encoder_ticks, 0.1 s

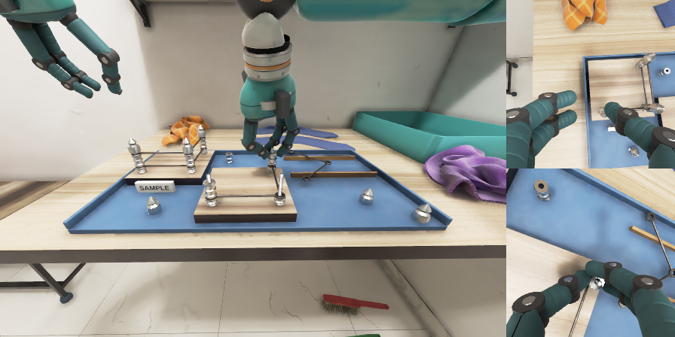R joints 96 39 -72 108 -122 94 -28, 510 -36 77, 38 -8 -92, 39 -89 24, 2, tips 0 -8 145, 12 3 144, -12 20 147. L joints 89 86 -54 123 -102 77 -35, 520 257 195, 45 -5 -89, -11 -99 0, 29, tips 0 23 145, 12 -23 147, -12 -22 146. Torso joints 421. Base. Head -1 28. Camera 193 -1 202, 89 -1 -46, -1 -100 0
3143,2493,1233,3274,665,3121,1727,2,0,-8,145,12,3,144,-12,20,147,3057,3022,1429,3444,887,2927,1651,29,0,23,145,12,-23,147,-12,-22,146,421,0,0,2048,2040,2361

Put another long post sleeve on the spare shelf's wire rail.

3141,2492,1231,3274,662,3119,1728,0,0,-4,143,12,2,144,-12,12,144,3057,3022,1428,3444,887,2927,1651,29,0,23,145,12,-23,147,-12,-22,147,421,0,0,2048,2040,2360
